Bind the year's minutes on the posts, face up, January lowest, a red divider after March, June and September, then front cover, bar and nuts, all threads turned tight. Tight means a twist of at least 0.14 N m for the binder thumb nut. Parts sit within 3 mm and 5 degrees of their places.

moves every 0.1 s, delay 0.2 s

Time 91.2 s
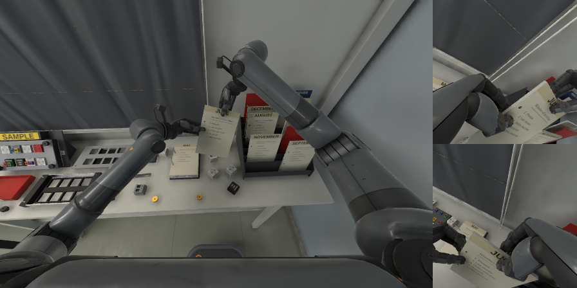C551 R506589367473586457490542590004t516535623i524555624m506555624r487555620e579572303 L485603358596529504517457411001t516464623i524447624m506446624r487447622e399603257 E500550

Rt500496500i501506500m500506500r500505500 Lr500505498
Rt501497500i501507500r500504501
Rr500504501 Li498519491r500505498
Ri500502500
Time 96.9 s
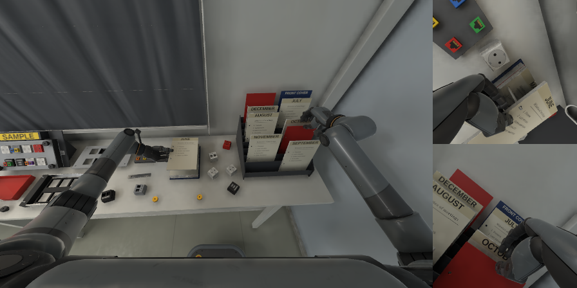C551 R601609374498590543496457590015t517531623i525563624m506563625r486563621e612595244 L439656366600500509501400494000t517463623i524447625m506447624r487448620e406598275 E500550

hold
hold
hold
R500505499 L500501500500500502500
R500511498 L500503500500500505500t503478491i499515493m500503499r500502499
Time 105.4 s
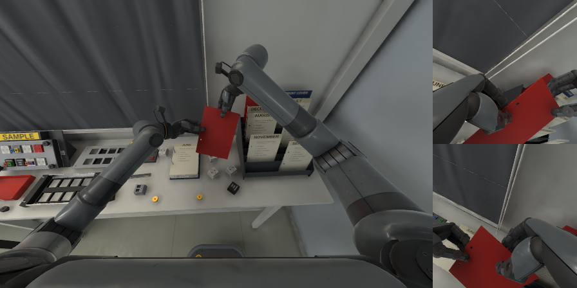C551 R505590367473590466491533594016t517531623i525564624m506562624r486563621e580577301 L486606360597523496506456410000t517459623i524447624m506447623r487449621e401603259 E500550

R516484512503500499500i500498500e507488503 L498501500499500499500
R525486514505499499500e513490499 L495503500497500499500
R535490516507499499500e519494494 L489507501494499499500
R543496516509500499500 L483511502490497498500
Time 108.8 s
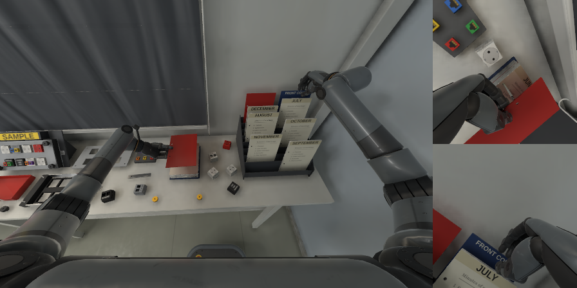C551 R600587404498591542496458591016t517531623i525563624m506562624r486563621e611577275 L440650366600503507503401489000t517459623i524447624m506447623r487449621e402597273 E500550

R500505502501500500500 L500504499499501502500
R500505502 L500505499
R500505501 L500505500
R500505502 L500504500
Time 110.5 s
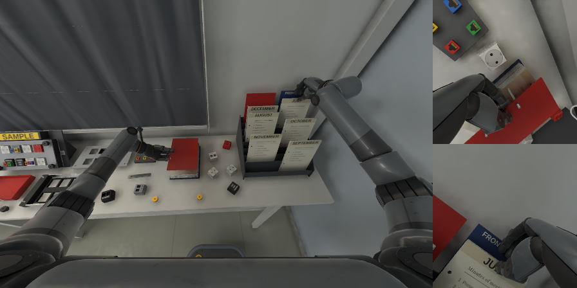C551 R600595406498591542495458590016t517531623i525563624m506562624r486563621e609580276 L440656366599509505510401491000t517459623i524447624m506447623r487449621e404597274 E500550

R499506498492500500500t500502500i500498500m500498500r500497500 L500501500498500507500t500501500i500498500m500498500r500498500
R499502498489500500500t500504500i500496500m500496500r501494500 L499502500495499512500t500501500i500498500m500497500r500497500
R500501498487500499500t500504500m500496500 L499503500493498518500t500505500i501494500m500494500r499493500
R501499498488500499500t500504500i500496500m500496500r501494499 L499503500494498521500t500506500i501494500m500494501r499492500
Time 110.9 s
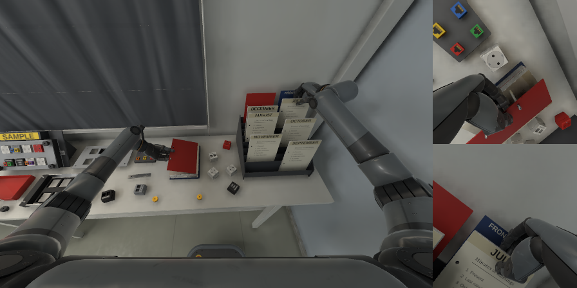C551 R600600405498593537495463593015t517531623i525563624m506562624r486562621e609581276 L440657366598520504520402493001t517462623i524444625m506446624r487447621e402596274 E500550

R500499498490500500500t500499500i500496500m500496500r500499499 L498504500495499522500m500495501r499493500e495490506
Ri500496500m500496500 L497504499497500522500
R500500500498500500500i500496500m500495500 L496504500499500520500
Ri500495500m500495500 L494506499499500514500m500499500
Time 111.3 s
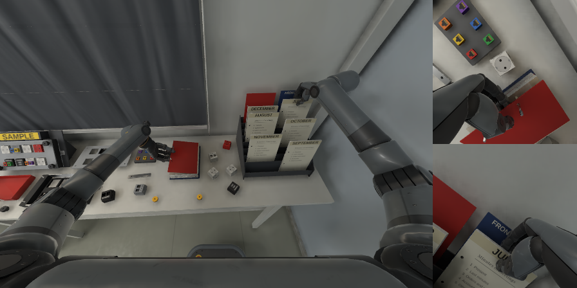C551 R600601404498598521495479598007t517534624i524558625m506557624r487557621e607575282 L439659366588548504548412502013t517468623i525438624m506439624r486439621e400593275 E500550

R500499500t501506498i500498499m500499499 L492507499500500507500
R500495499t502519494i499492496m500497498r500499500 L492505499
R499489499t504530488i499487493m500494496r500497499 L493500500
R499477499499500500500t504531486i499484492m500491495r500496499 L494492500500500500500
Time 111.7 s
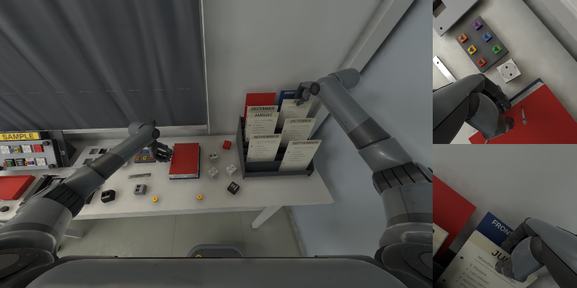C551 R600601404498598519495481598004t517533623i524554625m506553625r487557621e607575282 L435662366576565503565424503014t517468623i525438625m506437624r486437621e400591277 E500550

R499467499i499482491m500490494 L493488499t500503500i500498500m500498500r500498500
R499458499498500500500m500489494 L494487499500500497500
R499453499497500500500r500496499 L497487499500500493500
R500448500497500499500i499482492m500490495 L498480500501500488500
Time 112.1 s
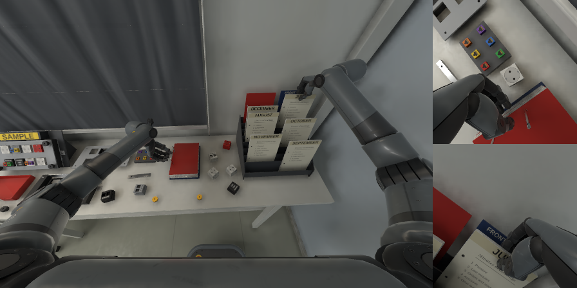C551 R600592403498598518495482598000t516537623i524554624m506554624r487556620e607571283 L432660366575566503566425503016t517469623i525437625m506437624r486437621e398590276 E500550

R499447500497500500500 L497472500501501483500
R499446501498500500500 L497465499502501479500
R498448500497500500500 L499462499503502477500
R495453499497500500500 L505464498506505480500
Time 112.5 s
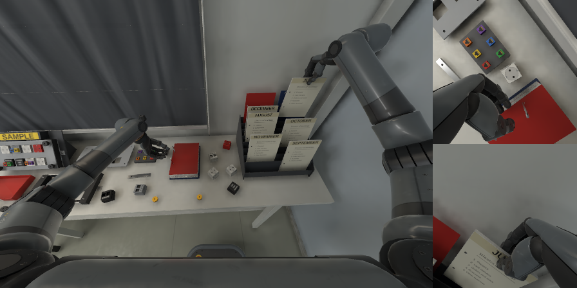C551 R600571403499599513495486599000t516537623i524553624m506553624r487554620e606561289 L432651366585552504552415502019t517471623i525436625m506436624r486435621e395589274 E500550

R490460498496500500500 L512468498510507485500
R481475494495500501500e493481506 L520473497514509490500
R471488489494500502500e496492503 L525476497518511494500
R463502485493500503500 L528477496520510496500
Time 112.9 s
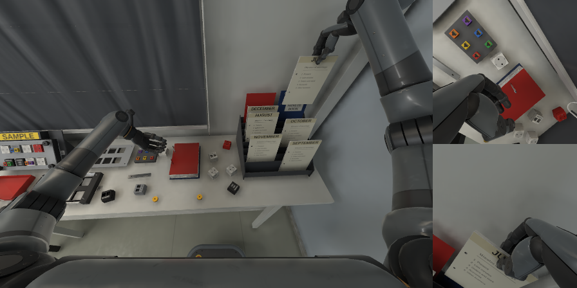C551 R598551403499600509495491599000t516537623i524553624m506553624r487554620e601549296 L435635365597526501526404491019t517471623i525436625m506435624r486435621e393589270 E500550

R457510484493500504500 L529478495521509497500
R452514483492500504500 L530477495521508497500
R452514482492500504500 L530477496521507498500e498506488
R452515482491500504500 L531476495522505499500
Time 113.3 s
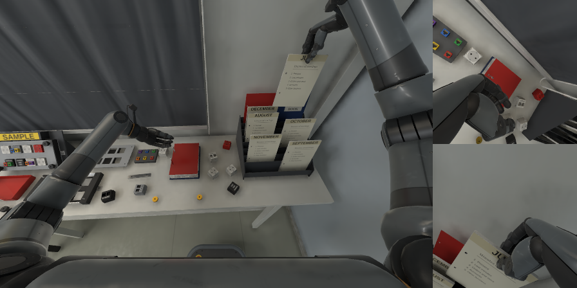C551 R582551397494600499495501600000t516537623i524553624m506553624r487554620e599550297 L446625363598520493516409461019t517471623i525436625m506435624r486435621e392592265 E500550

R453515483491500504500 L531476494522503499500
R453514482492500505500 L530476494522502500500
R453515482492500505500e491509504 L530477494522501501500
R453514482492500504500 L528479495520500502500
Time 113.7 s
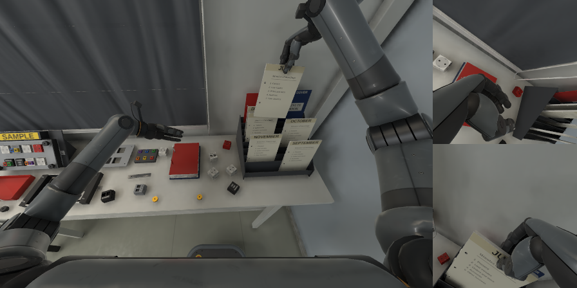C551 R561557389489599487495513599000t516537623i524553624m506553624r487554620e596555299 L460614361597521491510427433019t517471623i525436625m506435624r486435621e392594260 E500550

R454514483492500504500 L523482495517500502500
R453515483492500504500 L516487497512500501500
R454515484492500504500 L510492498507499500500
R455517484492500504500 L505496499503499500500
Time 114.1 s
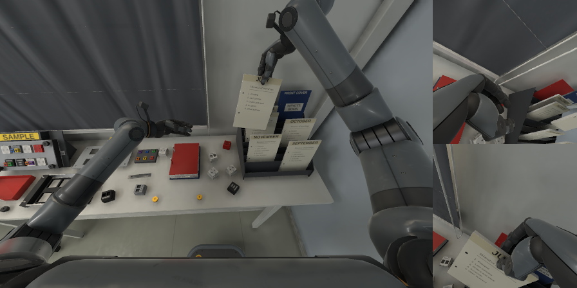C551 R540564380482595476494524597000t516537623i524553624m506553624r487554620e591559302 L471605359597526497511450414019t517471623i525436625m506435624r486435621e394598256 E500550

R457521484492500504500 L501499499501500500500
R461528485493500504500
R467533488494501503500t505530486i499484492
R474534490496501502500
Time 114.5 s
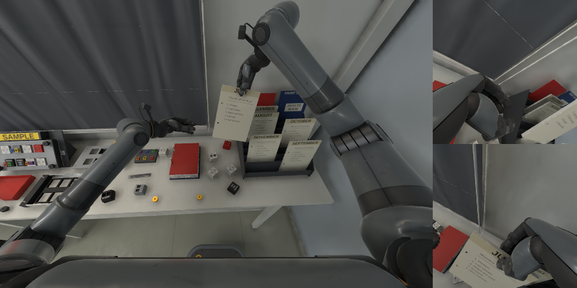C551 R520572373477591465493534594000t516536623i524553624m506553624r487554620e584564304 L475603359596526499511456411019t517471623i525436625m506435624r486435621e395599255 E500550

R480532492497500502500
R486523494497500502500
R492514496498500501500
R496506499
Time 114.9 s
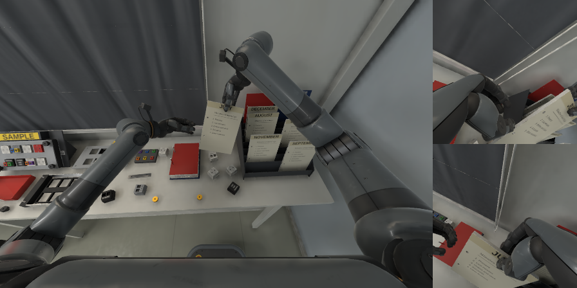C551 R508586368474587459492540591000t516536623i524553624m506553624r487554620e579572303 L474603359596526499511456411019t517471623i525436625m506435624r486435621e395599255 E500550

hold
hold
hold
R501499499
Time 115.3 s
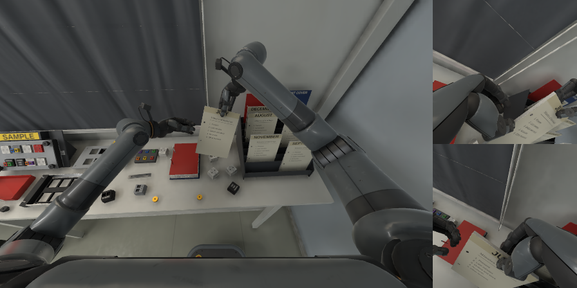C551 R506590367473586458492542590000t516536623i524553624m506553624r487554620e578574303 L474603359596526499511456411019t517471623i525436625m506435624r486435621e395599255 E500550

L501500500
L506500500500499501500
L511500499500498501500
L517501498
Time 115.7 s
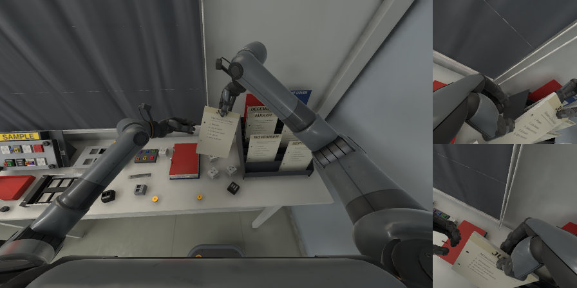C551 R506590367473586458492542591000t516536623i524553624m506553624r487554620e578574303 L475603359596526499511456411019t517471623i525436625m506435624r486435621e395599255 E500550

L522502498500499500500t500498500i500502500m500503500r500503500
L520503499t500496500i500505500m500505500r500505500
L516503499m500505500r500505500
L508502499t500497500i500505500m500505500r501506500
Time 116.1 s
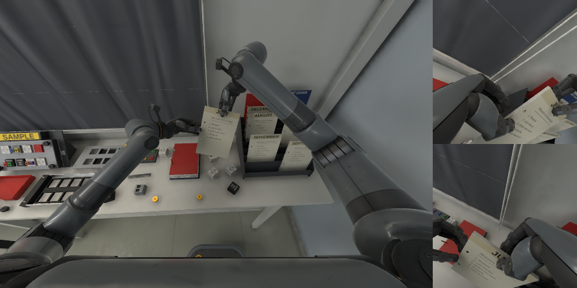C551 R506590367473586458492542590000t516536623i524553624m506553624r487554620e578574303 L482604359596527501514456411017t517470623i525437625m506437625r486437621e398602256 E500550

Lt500497500i500505500m500505500r501506500
L500500499t500497500i500505500m500505500r501506500
Rt504523491i499488495m500494497 Lt500497501i500505500m500505500r500505500
Rt501508497i500496498m500498499r500499500 Lt500501500i500502500m500501500r500505499
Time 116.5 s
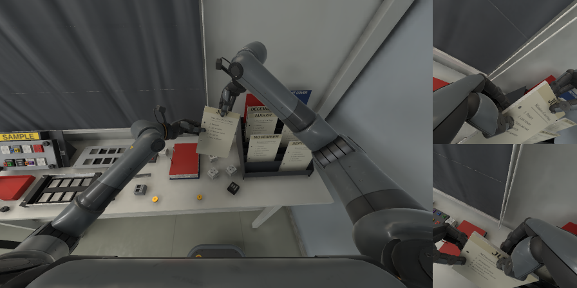C551 R506590367473586458492542590000t516536623i524553624m506553624r487553620e578574303 L485605358596527501514456411007t517466623i524443625m506444625r487444621e400603257 E500550

Rt500499500i500501500m500501500r500501500 Lt501489496i500506497m500502498r500503499
Ri500501500m500501500r500502500 Lt503476490i499512494m500505496r500504498
Rt500499500i500502500m500502500r500503500 Lt504469486i499516492m500508496r500506497
Rt500499500i500502500m500502500r500503500
